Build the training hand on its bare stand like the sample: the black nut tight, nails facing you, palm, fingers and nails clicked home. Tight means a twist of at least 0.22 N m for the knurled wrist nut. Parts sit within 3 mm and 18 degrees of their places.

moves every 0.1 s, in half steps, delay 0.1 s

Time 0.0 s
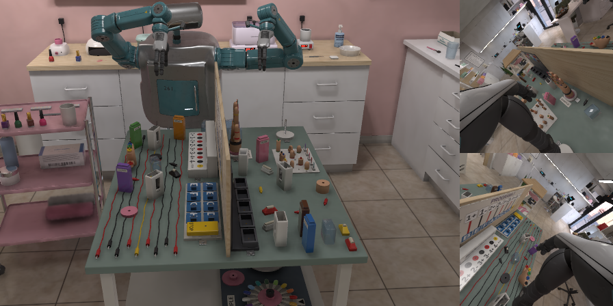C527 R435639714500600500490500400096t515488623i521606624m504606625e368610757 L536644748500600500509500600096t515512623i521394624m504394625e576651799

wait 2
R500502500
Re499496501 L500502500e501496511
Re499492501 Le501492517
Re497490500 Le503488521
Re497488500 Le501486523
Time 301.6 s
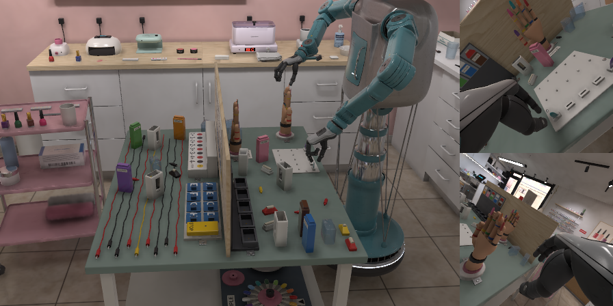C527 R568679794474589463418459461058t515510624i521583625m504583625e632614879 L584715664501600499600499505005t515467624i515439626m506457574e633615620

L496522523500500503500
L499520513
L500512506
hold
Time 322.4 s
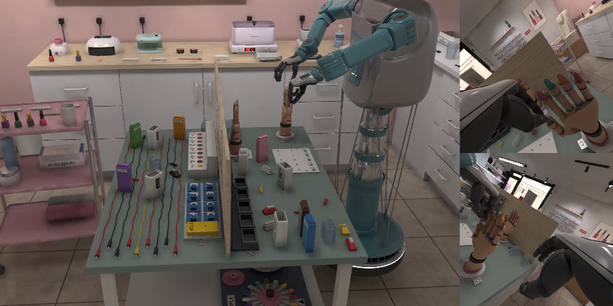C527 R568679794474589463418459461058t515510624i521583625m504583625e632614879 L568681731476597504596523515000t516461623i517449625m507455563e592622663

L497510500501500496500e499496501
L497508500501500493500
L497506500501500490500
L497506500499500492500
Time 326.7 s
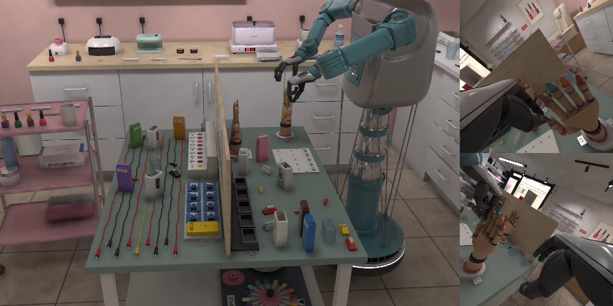C527 R568679794474589463418459461058t515510624i521583625m504583625e632614879 L568679731482598502597517515000t516461624i517449625m507455563e592620663

L500508500
L500508500
L500506500
L500504500
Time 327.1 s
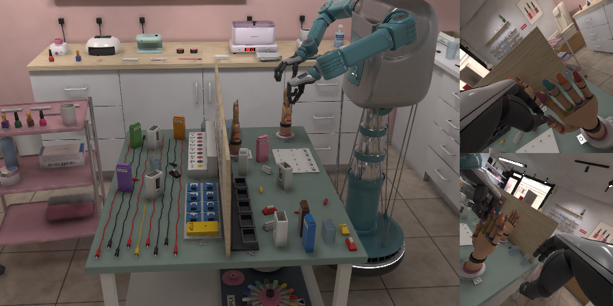C527 R568679794474589463418459461058t515510624i521583625m504583625e632614879 L568681731482598501597517515000t516461624i517449625m507455563e592621664

hold
hold
hold
L500500500500502500500
L500502500
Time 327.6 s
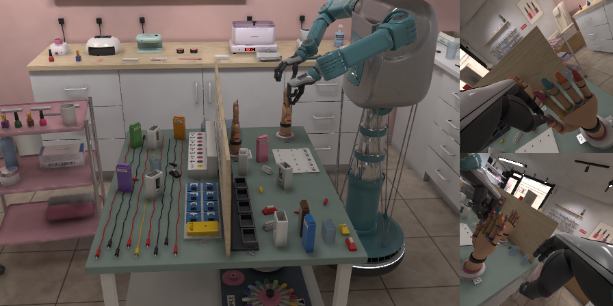C527 R568679794474589463418459461058t515510624i521583625m504583625e632614879 L568681731482598501597517514000t516461624i517449625m507455563e592621663

L499506499
L499508499501500499500
L500508500
L500506500
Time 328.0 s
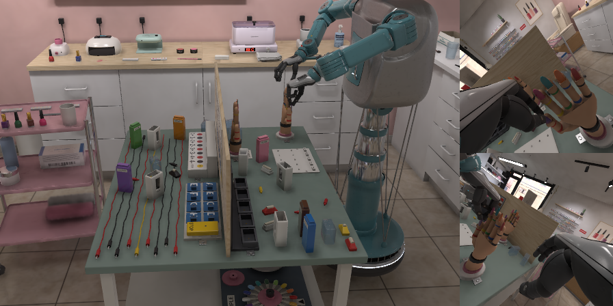C527 R568679794474589463418459461058t515510624i521583625m504583625e632614879 L568683731483599502598517514000t516461624i517449625m507455563e592622663

L500504500
hold
L500502500
hold
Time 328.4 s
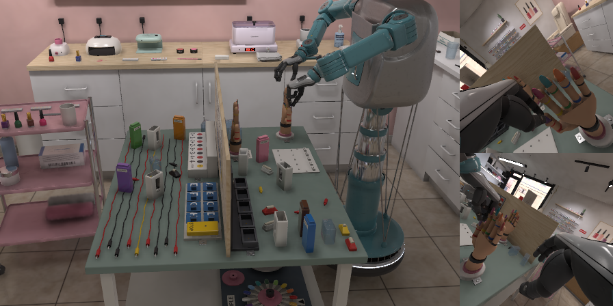C527 R568679794474589463418459461058t515510624i521583625m504583625e632614879 L568683731483599502598517514000t516461624i517449625m507455563e592622663

hold
Lt503486495i502514494
L500502500t504478491i504522489
L500504500t504476489i505524487
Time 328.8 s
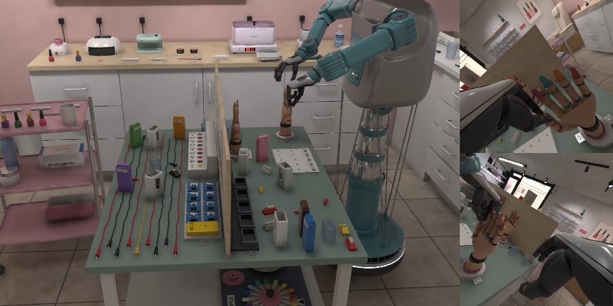C527 R568679794474589463418459461058t515510624i521583625m504583625e632614879 L568683731483599502598517514000t516461624i517449625m507455563e592622663

L500508500t504476489i505525487e497496503
L500512500
L501516499
L501518496
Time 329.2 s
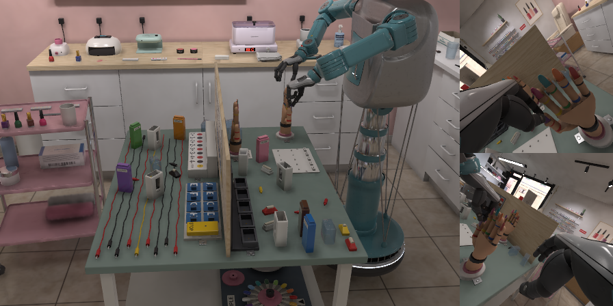C527 R568679794474589463418459461058t515510624i521583625m504583625e632614879 L568684731483598502598517514000t516460623i517449625m507455563e592621663

L501520496500500497500
hold
Lt503477489
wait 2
L500512497t501488496i502513495
L499506499t500500501i500501500
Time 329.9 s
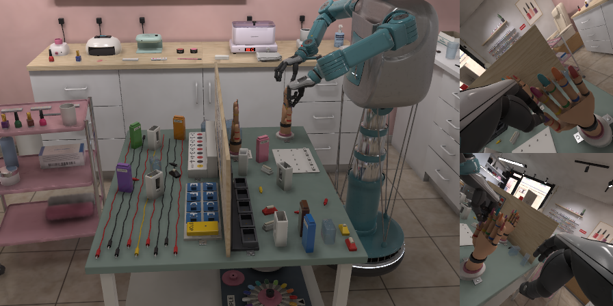C527 R568679794474589463418459461058t515510624i521583625m504583625e632614879 L568684731483598503598517514000t515459623i517449625m507455563e592622663

L497504497t500501500i500499500
L497502497t500501500i500499500
L499488499t500502499i500499499
L500472494t501502499i500498499
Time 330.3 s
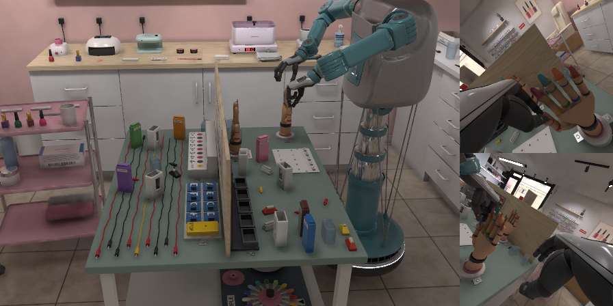C527 R568679794474589463418459461058t515510624i521583625m504583625e632614879 L568684731484599502598516514000t515462624i516447626m507455563e592622663

L503456481t501509500i499489499m500502503
L506450463500502497500t500515501i499484500m500501503e506460457
L510454437498504493500t500518501i499481501m500501507e520452432
L515464417498506487500t499517501i499483501m500500506e537450410
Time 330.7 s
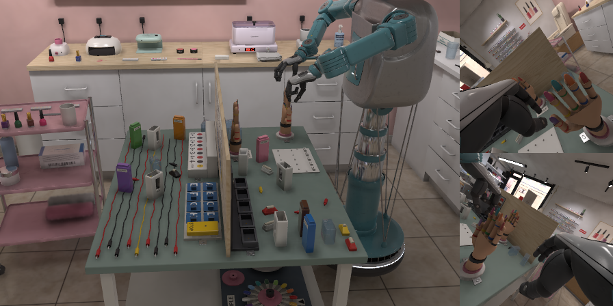C527 R568679794474589463418459461058t515510624i521583625m504583625e632614879 L569676727484599502598515513008t516470624i516437625m507456565e592617658

L517474405498508485500t500510500m499500506e555452402
L517480405496508483500i500495500m499500504
L516482415498508485500t500501500m500500503
L513486428498506487500
